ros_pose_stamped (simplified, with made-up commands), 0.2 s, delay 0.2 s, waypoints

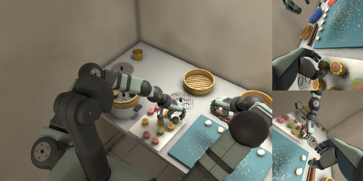R 550 -221 161, 7 12 -99, 50 86 14, 34, tips 13 16 105, 18 63 105, 4 63 105, -11 62 102. L 554 -44 40, 0 0 -100, -64 77 0, 35, tips 13 -15 104, 20 -63 105, 5 -63 105, -8 -34 56. Base. Camera -178 -291 1022, 60 36 -72, 46 -89 -7
right_pose: {position: {x: 0.5502, y: -0.2215, z: 0.1609}, orientation: {x: 0.258, y: 0.964, z: 0.068, w: 0.017}}
right_gripper: {position: 0.0344}
right_thumb: {thumb_x: 0.0127, thumb_y: 0.0157, thumb_z: 0.1046}
right_index: {index_x: 0.0176, index_y: 0.0627, index_z: 0.1052}
right_middle: {middle_x: 0.0037, middle_y: 0.0628, middle_z: 0.1051}
right_ring: {ring_x: -0.0110, ring_y: 0.0624, ring_z: 0.1023}
left_pose: {position: {x: 0.5539, y: -0.0439, z: 0.0404}, orientation: {x: 0.338, y: -0.941, z: -0.002, w: 0.002}}
left_gripper: {position: 0.0351}
left_thumb: {thumb_x: 0.0128, thumb_y: -0.0150, thumb_z: 0.1040}
left_index: {index_x: 0.0201, index_y: -0.0627, index_z: 0.1052}
left_middle: {middle_x: 0.0055, middle_y: -0.0628, middle_z: 0.1048}
left_ring: {ring_x: -0.0083, ring_y: -0.0339, ring_z: 0.0555}
base: {forward: 0.0000, left: 0.0000, turn_left: 0.000}

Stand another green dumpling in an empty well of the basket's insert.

right_pose: {position: {x: 0.5506, y: -0.2209, z: 0.1610}, orientation: {x: 0.259, y: 0.964, z: 0.063, w: 0.017}}
right_gripper: {position: 0.0339}
right_thumb: {thumb_x: 0.0126, thumb_y: 0.0157, thumb_z: 0.1045}
right_index: {index_x: 0.0173, index_y: 0.0625, index_z: 0.1050}
right_middle: {middle_x: 0.0037, middle_y: 0.0621, middle_z: 0.1050}
right_ring: {ring_x: -0.0110, ring_y: 0.0626, ring_z: 0.1023}
left_pose: {position: {x: 0.5536, y: -0.0437, z: 0.0303}, orientation: {x: 0.338, y: -0.941, z: -0.004, w: -0.001}}
left_gripper: {position: 0.0231}
left_thumb: {thumb_x: 0.0128, thumb_y: -0.0204, thumb_z: 0.1041}
left_index: {index_x: 0.0202, index_y: -0.0545, index_z: 0.1052}
left_middle: {middle_x: 0.0054, middle_y: -0.0564, middle_z: 0.1048}
left_ring: {ring_x: -0.0083, ring_y: -0.0340, ring_z: 0.0550}
base: {forward: 0.0001, left: 0.0004, turn_left: 0.000}
